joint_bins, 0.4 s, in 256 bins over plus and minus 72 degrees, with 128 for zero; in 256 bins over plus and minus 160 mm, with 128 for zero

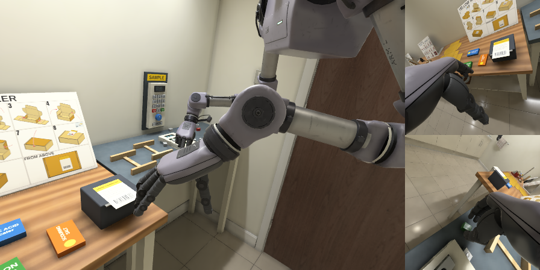R joints -17 21 103 56 -76 -79, 287 -277 38, 0 0 -100, 21 98 0, 30, tips 15 25 124, 22 69 125, 5 69 125, -11 40 66, -27 37 59. L joints -42 14 139 3 -60 12, 260 300 188, 0 0 -100, -100 0 0, 96, tips 15 12 123, 26 -105 124, 5 -106 125, -16 -106 122, -40 -102 103. Torso joints 698. Base. Camera 233 633 443, -1 -95 -32, -99 -4 13

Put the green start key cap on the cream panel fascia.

130 126 122 127 129 123 73 128 130 128 128 126 128 128 127 128 128 128 128 128 128 128 128 128 128 128 128 128 255 128 128 128 128 128 128 128 128 128 128 128 128 128 128 128 128 128 128 128
